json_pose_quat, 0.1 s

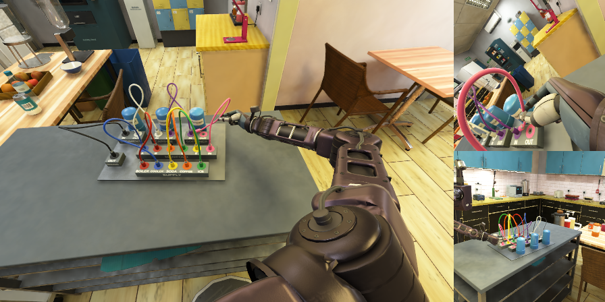R 590 -361 133, 61 78 -15, 76 -63 -19, 0, tips 13 29 105, 14 44 106, 5 37 58, -9 34 52, -17 33 46. Base. Head -36 49. Camera 114 -49 584, 54 -38 -75, -58 -81 0
{"arm": {"position": [0.590, -0.361, 0.133], "rotation": [0.340, -0.711, -0.267, -0.555], "gripper": 0.000, "thumb": [0.013, 0.029, 0.105], "index": [0.014, 0.044, 0.106], "middle": [0.005, 0.037, 0.058], "ring": [-0.009, 0.034, 0.052], "little": [-0.017, 0.033, 0.046]}, "base": [0.000, 0.000, 0.000], "head": [-0.621, 0.851]}

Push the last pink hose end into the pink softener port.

{"arm": {"position": [0.598, -0.351, 0.149], "rotation": [0.308, -0.740, -0.293, -0.520], "thumb": [0.014, 0.047, 0.099], "index": [0.017, 0.028, 0.098], "middle": [0.005, 0.037, 0.055], "ring": [-0.009, 0.034, 0.050], "little": [-0.017, 0.033, 0.045]}}
